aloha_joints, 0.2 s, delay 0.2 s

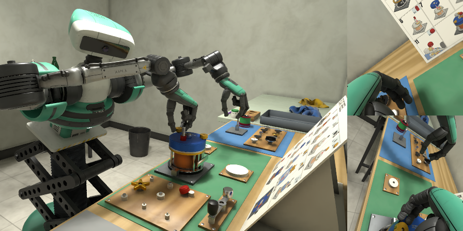R joints 128 41 -89 103 107 -62 -6, 546 -10 119, 0 -1 -100, 36 93 -1, 25, tips 15 27 124, 24 66 125, 7 68 125, -10 40 66, -22 39 59. L joints 139 58 -101 103 77 -74 53, 637 234 132, 0 0 -100, -100 -9 0, 29, tips 15 -24 124, 24 -69 125, 6 -69 125, -10 -40 66, -22 -40 59. Torso joints 69. Base. Camera 923 -683 356, -49 83 -25, 85 52 5
[2.431, 1.005, -1.760, 1.806, 1.350, -1.299, 0.918, 0.30, 0.015, -0.024, 0.124, 0.024, -0.069, 0.125, 0.006, -0.069, 0.125, -0.010, -0.040, 0.066, -0.022, -0.040, 0.059, 2.233, 0.707, -1.545, 1.799, 1.866, -1.080, -0.097, 0.26, 0.015, 0.027, 0.124, 0.024, 0.066, 0.125, 0.007, 0.068, 0.125, -0.010, 0.040, 0.066, -0.022, 0.039, 0.059, 0.069, 0.000, 0.000, 0.000]

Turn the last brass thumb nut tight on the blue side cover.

[2.435, 1.006, -1.758, 1.806, 1.353, -1.304, 0.916, 0.31, 0.015, -0.024, 0.125, 0.024, -0.069, 0.125, 0.006, -0.069, 0.126, -0.010, -0.040, 0.066, -0.021, -0.039, 0.058, 2.075, 0.475, -1.374, 1.378, 2.187, -1.531, -1.076, 0.18, 0.015, 0.032, 0.124, 0.024, 0.064, 0.125, 0.007, 0.064, 0.125, -0.010, 0.040, 0.065, -0.021, 0.039, 0.058, 0.068, 0.000, 0.000, 0.000]
